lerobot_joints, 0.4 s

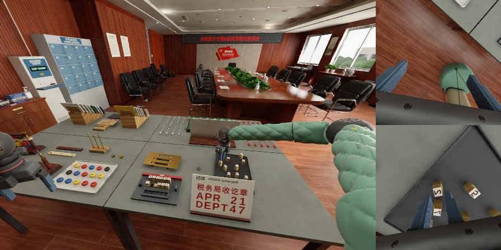R joints 89 62 -112 97 -93 68 10, 758 -458 78, 0 0 -100, 45 -89 0, 24. L joints 104 79 -104 125 -88 87 -134, 593 431 293, 0 0 -100, 0 -100 0, 110. Torso joints 750. Camera 149 -25 736, 84 -25 -48, -28 -96 0
{"right_j1.pos": 89.1, "right_j2.pos": 61.7, "right_j3.pos": -111.6, "right_j4.pos": 97.3, "right_j5.pos": -93.5, "right_j6.pos": 67.7, "right_j7.pos": 9.7, "right_grip.pos": 22, "left_j1.pos": 103.9, "left_j2.pos": 78.5, "left_j3.pos": -104.5, "left_j4.pos": 125.1, "left_j5.pos": -88.5, "left_j6.pos": 87.3, "left_j7.pos": -133.8, "left_grip.pos": 100, "t1.pos": 750.1}

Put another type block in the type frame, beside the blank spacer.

{"right_j1.pos": 87.1, "right_j2.pos": 61.0, "right_j3.pos": -111.7, "right_j4.pos": 96.3, "right_j5.pos": -94.9, "right_j6.pos": 65.6, "right_j7.pos": 11.5, "right_grip.pos": 22, "left_j1.pos": 103.8, "left_j2.pos": 78.5, "left_j3.pos": -104.5, "left_j4.pos": 125.0, "left_j5.pos": -88.5, "left_j6.pos": 87.3, "left_j7.pos": -133.8, "left_grip.pos": 100, "t1.pos": 750.1}
